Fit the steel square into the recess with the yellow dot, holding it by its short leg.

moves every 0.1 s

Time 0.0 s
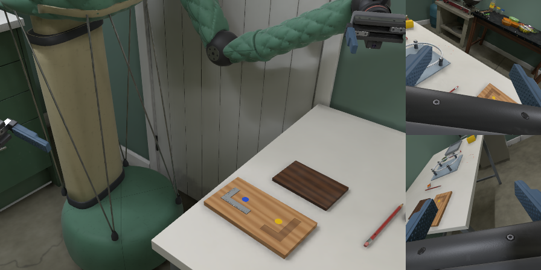C534 R427607378588521457453524415110e304618502 L592580441483515403401497517110e517629570

R500498501 L499498502
R503499504501501501500
R509500508502502503500 L500498501
R520503513505503506500
R532506518508505509500e519515488
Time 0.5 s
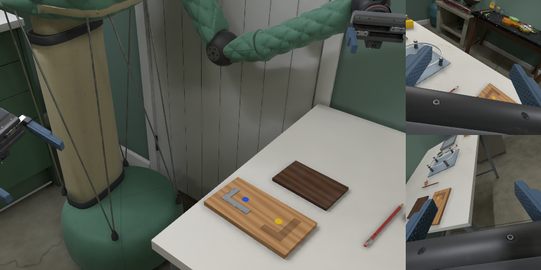C534 R433608382585529455448526419110e304617500 L592580441483515403401497517110e517628570

R539506521510506510500
R539507522511507511500 L500499502
R539508522512508511500
R538507521512508511500
R538507520513507511500
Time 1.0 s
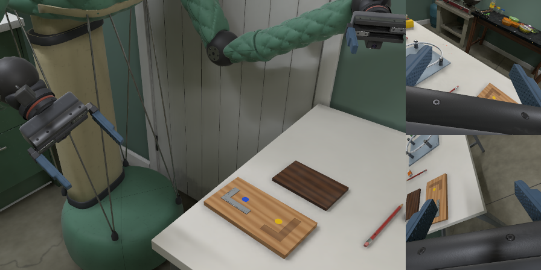C534 R455613393570555453432530433110e326633494 L592581441483515403401496517110e517628570

R538509521513508510500
R538510521513508509500 L499498501
R537509521514508509500
R537509521514509509500
R536510520513509508500
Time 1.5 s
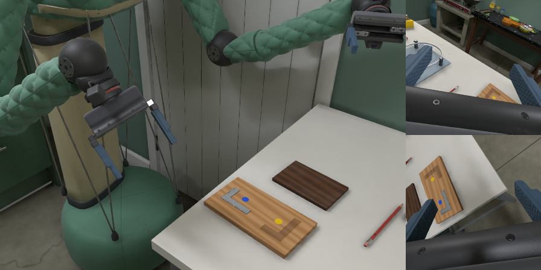C534 R476619404551576460417531454110e354644483 L592581441483515403401496517110e517629570

R536510520513510506489e547507476
R536510521513511506500e532496462
R534511520512512505481e523489454
R533512518512513505500e525489458
R531512518510514504489e529491466
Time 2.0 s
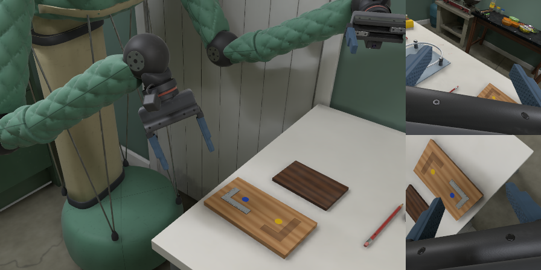C534 R493626413536588468407530479087e371642466 L592581441483515403401497517110e517629570

R530511518508515503500e530491471
R529512518507516503490e530492474
R526511515505516504500e530492477
R524511514502517504489e527487472
R520511513500517504500e523481464
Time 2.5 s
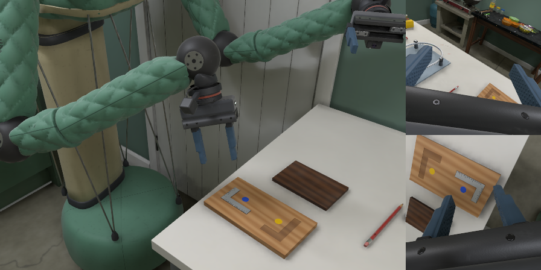C534 R510634422518593468404523515055e385637451 L592581441483515403401496517110e517629570

R516511511499517505489e522479463
R514511509498517506500e526479466
R512510508497516506489e528481472
R510509507496515507500e529479472
R509506507496513507489e529467461
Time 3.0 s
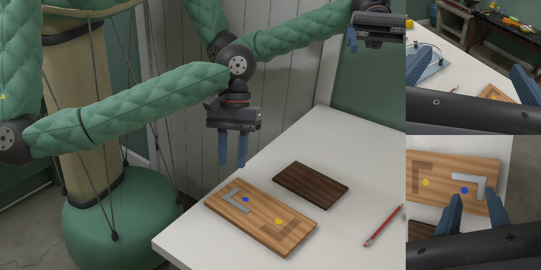C534 R516640426497592461410515540033e398626434 L592581441483515403401496517110e517629570

R506505505497511506500e526451448
R503505503497509506500e526445447
R501505502497509506500e528447456
R501504502498509506500e531450465
R501504502498509507500e534452471
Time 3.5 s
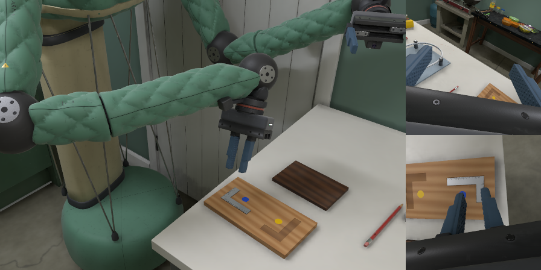C534 R518644426477587456419507558022e411598409 L592580441483515403401497517110e517629570

R500504502498509508500e536457478
R500504502497509508500e537461484
R500504501497509508500e534466489
R499502501499506506500e526477495
R499500502500503503500e515489498
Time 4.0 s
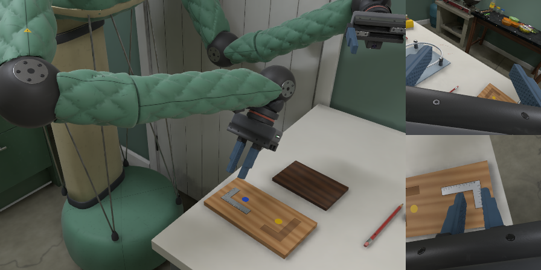C534 R518647426460580456427501568022e427578400 L592581441483515403401496517110e517629570

R499499502
R500498502500501500500
hold
hold
hold
hold
